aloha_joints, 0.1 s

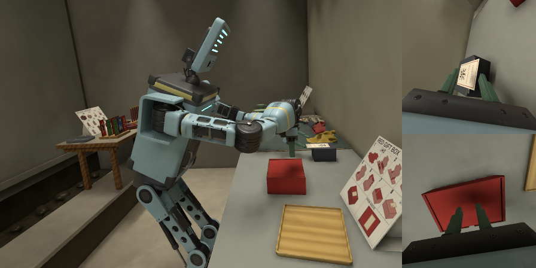R joints 100 8 -71 78 72 -103 64, 533 -5 148, 0 0 -100, 4 -100 0, 30. L joints 55 66 -48 91 -39 16 -155, 605 366 97, 78 -54 -31, -38 -1 -92, 47. Torso joints 421. Base. Camera 535 -1249 546, -31 93 -22, 95 29 -11
[0.957, 1.149, -0.831, 1.582, -0.672, 0.277, -2.697, 0.42, 1.749, 0.137, -1.247, 1.369, 1.249, -1.792, 1.118, 0.27, 0.421, 0.000, 0.000, 0.000]

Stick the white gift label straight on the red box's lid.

[0.992, 1.121, -0.863, 1.558, -0.698, 0.270, -2.678, 0.42, 1.749, 0.137, -1.246, 1.371, 1.250, -1.792, 1.119, 0.27, 0.422, 0.000, 0.000, 0.000]
